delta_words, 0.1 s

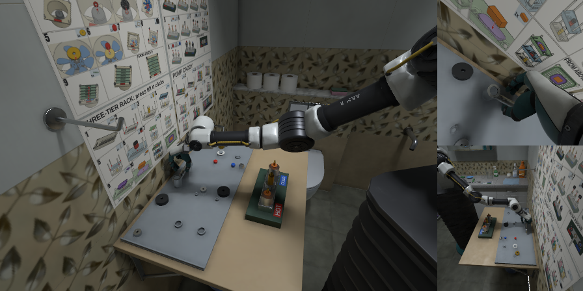R -172 568 704, 0 100 0, -94 0 34, 31, tips 15 23 124, 24 70 125, 6 70 125, -10 40 66, -21 39 59. Base. Camera 638, -2 55 84, 100 3 0

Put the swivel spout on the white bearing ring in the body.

R left 2 down 5 away 3t500500500i500500500m500500500r500500501l501500500 B500500500
